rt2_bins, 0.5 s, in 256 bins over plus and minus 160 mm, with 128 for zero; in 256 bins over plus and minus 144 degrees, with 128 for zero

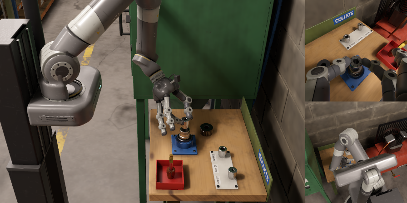R 480 111 140, 56 -50 -66, -67 -74 -1, 25, tips 0 -25 175, 30 95 177, 0 23 178, -30 97 176. Camera 420 -1082 1028, -4 82 -56, 100 5 0

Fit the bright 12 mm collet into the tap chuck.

0 128 128 103 128 128 128 239 128 128 128 128 128 128 128 128 128 128 128 128
